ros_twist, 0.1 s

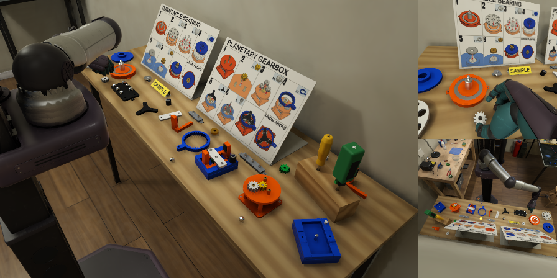R 362 619 56, 22 41 -88, 87 -50 -2, 31, tips 15 15 124, 15 78 125, 6 44 74, -10 41 66, -22 39 60. Base. Camera -17 -722 762, 44 62 -64, 82 -58 0

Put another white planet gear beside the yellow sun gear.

twist: {linear: {x: 0.001, y: 0.013, z: -0.007}, angular: {x: 0.00, y: 0.00, z: 0.00}}
gripper: {position: 0.031}
thumb: {thumb_x: 0.000, thumb_y: 0.000, thumb_z: 0.000}
index: {index_x: 0.000, index_y: 0.000, index_z: 0.000}
middle: {middle_x: 0.000, middle_y: 0.000, middle_z: 0.000}
ring: {ring_x: 0.000, ring_y: 0.000, ring_z: 0.000}
little: {little_x: 0.000, little_y: 0.000, little_z: 0.000}
cmd_vel: {linear: {x: 0.000, y: 0.000}, angular: {z: 0.00}}
